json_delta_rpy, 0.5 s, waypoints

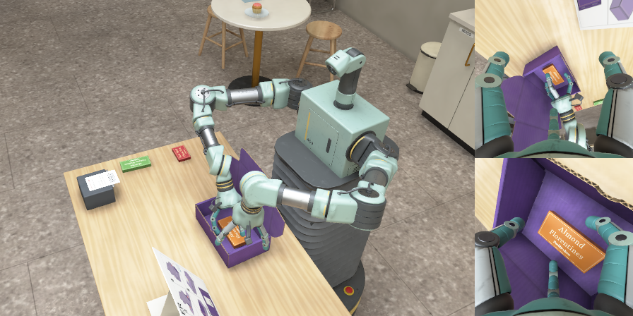R 463 29 853, 2 50 -86, -4 -86 -50, 106, tips 0 -59 147, 55 31 146, -54 30 146. L 532 178 1033, 0 -21 -98, 100 -4 0, 142, tips 0 82 146, 71 -41 147, -71 -41 146. Base. Camera 1046 906 2127, -41 -62 -67, -85 52 4

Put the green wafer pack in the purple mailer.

{"right": {"position": {"x": 16.2, "y": -52.5, "z": 68.6}, "rotation": {"roll": -0.1, "pitch": -0.1, "yaw": -9.7}, "grip": 0.72, "thumb": {"thumb_x": 0.0, "thumb_y": -0.2, "thumb_z": 0.0}, "index": {"index_x": -3.1, "index_y": -1.0, "index_z": 0.0}, "middle": {"middle_x": 2.2, "middle_y": -0.2, "middle_z": 0.0}}, "left": {"position": {"x": -0.6, "y": 0.5, "z": 0.0}, "thumb": {"thumb_x": 0.0, "thumb_y": -0.5, "thumb_z": 0.2}, "index": {"index_x": -0.1, "index_y": -0.1, "index_z": 0.3}, "middle": {"middle_x": 0.1, "middle_y": -0.2, "middle_z": 0.3}}, "base": {"forward": 0.0, "left": -0.1, "turn_left": 0.0}}
